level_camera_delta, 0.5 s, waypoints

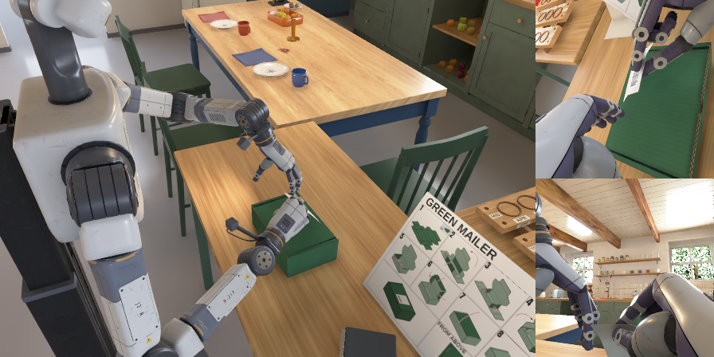R 54 746 890, 20 36 91, 64 -75 16, 0, tips 16 41 124, 17 52 125, 6 45 63, -10 43 56, -22 42 51. L 8 767 989, -17 98 5, -93 -18 33, 96, tips 15 13 123, 22 -106 124, 4 -107 125, -12 -107 121, -28 -103 103. Base. Camera 1700, -1 60 80, 100 2 0

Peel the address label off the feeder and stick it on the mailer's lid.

R493523497504501501500t502506498i501493497m500500501r500500500l501499501 L500500500t500500500i500500500m500500500r500500500l500499499 B500500500
